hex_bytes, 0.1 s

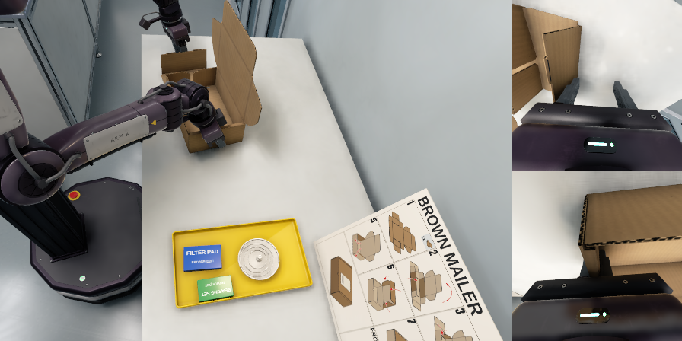R 11 717 562, 37 92 15, -38 1 92, 9. L -137 716 904, 22 97 -9, -49 19 85, 64. Base. Camera 1589, 13 83 54, 99 -16 0

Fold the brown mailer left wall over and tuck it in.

800800800800800800F137F67EB7C8859818804688800800800
